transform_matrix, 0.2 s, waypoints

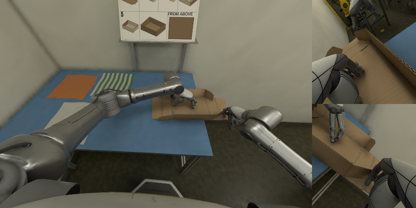R 515 -369 834, 0 0 -100, 100 8 0, 28, tips 15 20 122, 17 81 123, 6 47 80, -11 43 72. L 620 -136 821, 0 4 -100, -9 100 4, 104, tips 9 10 133, 25 -113 135, 6 -112 136, -11 -113 132. Base. Head 5 50. Camera 129 5 1414, 64 6 -77, 9 -100 0
right matrix: -0.079 0.997 -0.003 0.515 0.997 0.079 -0.002 -0.369 -0.002 -0.003 -1.000 0.834; gripper: 0.028; thumb: 0.015 0.020 0.122; index: 0.017 0.081 0.123; middle: 0.006 0.047 0.080; ring: -0.011 0.043 0.072
left matrix: -0.996 -0.090 0.005 0.620 -0.090 0.995 0.039 -0.136 -0.008 0.039 -0.999 0.821; gripper: 0.104; thumb: 0.009 0.010 0.133; index: 0.025 -0.113 0.135; middle: 0.006 -0.112 0.136; ring: -0.011 -0.113 0.132
base: 0.000 0.000 0.000
head: 0.086 0.871

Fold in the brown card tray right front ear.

right matrix: -0.079 0.997 -0.002 0.530 0.997 0.079 -0.002 -0.362 -0.002 -0.002 -1.000 0.835; index: 0.017 0.082 0.123; middle: 0.007 0.047 0.080; ring: -0.011 0.043 0.071
left matrix: -0.995 -0.097 -0.010 0.620 -0.097 0.993 0.068 -0.135 0.003 0.069 -0.998 0.814; index: 0.025 -0.113 0.134; middle: 0.006 -0.114 0.137
base: 0.000 -0.001 0.001
head: 0.090 0.859
